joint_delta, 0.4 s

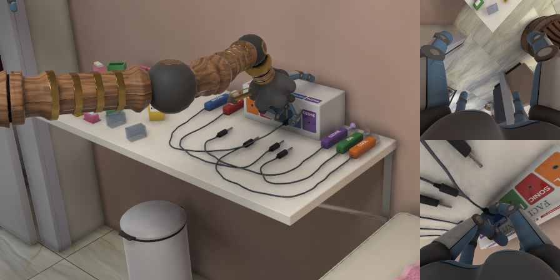R joints 32 83 -96 56 73 -54 29, 1013 -315 940, 50 0 -87, 87 0 50, 84, tips 0 35 122, 13 -3 178, 0 139 161, -15 -3 177. L joints 71 107 -82 86 -73 99 -72, 662 543 1244, 0 0 -100, 0 -100 0, 195, tips 0 110 179, 110 0 179, 0 -110 179, -110 0 179. Torso joints 337. Base. Camera -384 -1433 1783, 62 64 -45, 69 -72 -7

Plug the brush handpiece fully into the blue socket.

R478497510456509504473501t500500500i486503492m500501499r514503491 L498500499498500500500500 B500500500
